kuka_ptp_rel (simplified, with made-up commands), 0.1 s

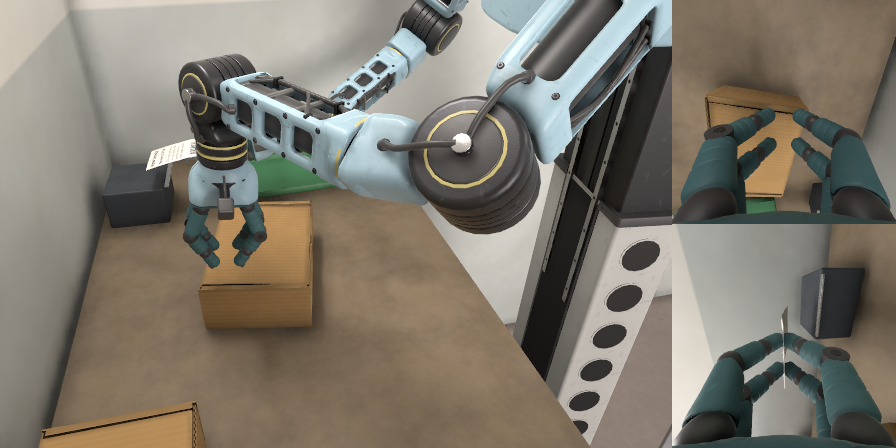R joints 6 33 -44 86 -82 -34 -61, 563 -206 144, 99 7 -13, -13 -1 -99, 0, tips 18 -7 130, 19 5 130, -19 6 130, -19 -6 130. L joints 39 24 -54 87 41 -91 -127, 495 118 142, 9 -1 -100, 99 12 9, 17, tips 18 17 131, 19 -17 131, -19 -16 131, -19 16 131. Torso joints 819. Base. Camera 393 693 554, -7 -83 -55, -100 8 -1

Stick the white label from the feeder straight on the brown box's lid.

R: PTP_REL {A1 -2.44, A2 -0.97, A3 -0.61, A4 2.75, A5 0.34, A6 -2.47, A7 -2.98}
L: GRIP(17.6)
